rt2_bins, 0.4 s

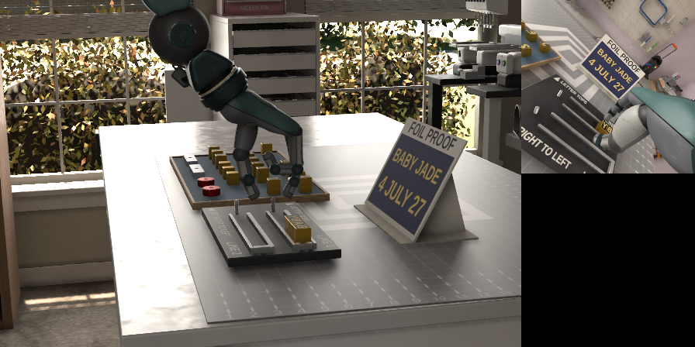R 73 -580 80, 1 0 -100, 0 -100 0, 18, tips 15 24 124, 15 70 125, 6 44 74. Base. Camera -1020 -364 348, 96 -18 -22, -19 -98 -2

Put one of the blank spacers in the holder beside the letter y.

0 128 128 128 128 128 128 208 128 128 128 128 128 128 128 128 128 195 128 128
